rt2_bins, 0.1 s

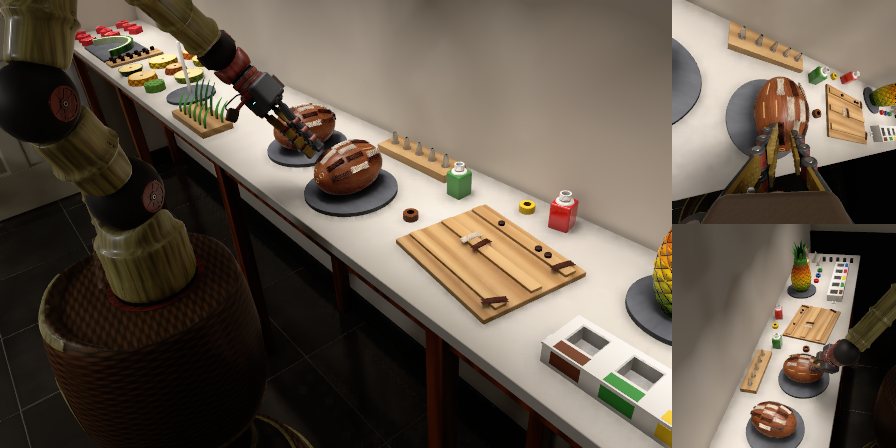R 428 128 981, 50 -41 -76, 14 -83 54, 18. Base. Camera 48 -921 1510, 30 77 -55, 90 -43 -11

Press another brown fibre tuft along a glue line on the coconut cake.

0 129 115 135 131 129 123 212 128 128 128
